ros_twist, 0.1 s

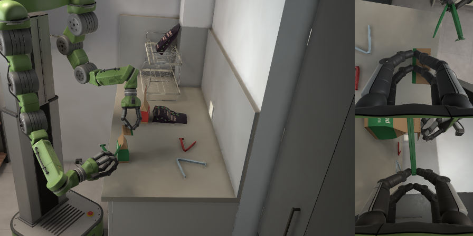R 531 -128 138, 28 96 1, 0 -1 100, 5, tips 18 -10 146, 18 11 147, -18 4 144, -18 -8 144. L 474 81 182, 34 -37 -87, -74 -67 0, 0, tips 18 5 146, 18 -7 146, -18 -7 145, -18 6 144. Base. Camera 1336 -1136 1086, -40 78 -49, 86 50 9

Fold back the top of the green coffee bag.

right_twist: {linear: {x: 0.000, y: 0.000, z: 0.000}, angular: {x: 0.00, y: 0.00, z: 0.00}}
right_gripper: {position: 0.000}
right_thumb: {thumb_x: 0.000, thumb_y: 0.000, thumb_z: 0.000}
right_index: {index_x: 0.000, index_y: 0.000, index_z: 0.000}
right_middle: {middle_x: 0.000, middle_y: 0.000, middle_z: 0.000}
right_ring: {ring_x: 0.000, ring_y: 0.000, ring_z: 0.000}
left_twist: {linear: {x: -0.013, y: -0.010, z: -0.070}, angular: {x: 0.00, y: 0.00, z: 0.00}}
left_gripper: {position: 0.000}
left_thumb: {thumb_x: 0.000, thumb_y: 0.000, thumb_z: 0.000}
left_index: {index_x: 0.000, index_y: 0.000, index_z: 0.000}
left_middle: {middle_x: 0.000, middle_y: 0.000, middle_z: 0.000}
left_ring: {ring_x: 0.000, ring_y: 0.000, ring_z: 0.000}
cmd_vel: {linear: {x: 0.000, y: 0.000}, angular: {z: 0.00}}
